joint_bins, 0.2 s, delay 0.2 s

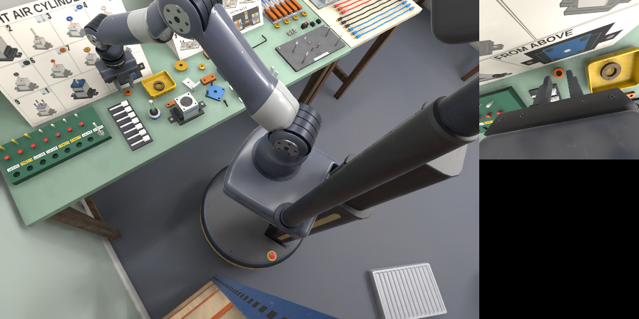R joints -5 58 63 0 59 29, 625 53 839, 0 0 -100, -40 -92 0, 31. Torso joints 491. Base. Camera 76 396 1608, 10 -40 -91, -85 -52 13

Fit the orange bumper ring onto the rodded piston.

128 129 128 128 127 128 71 128 128 128 128
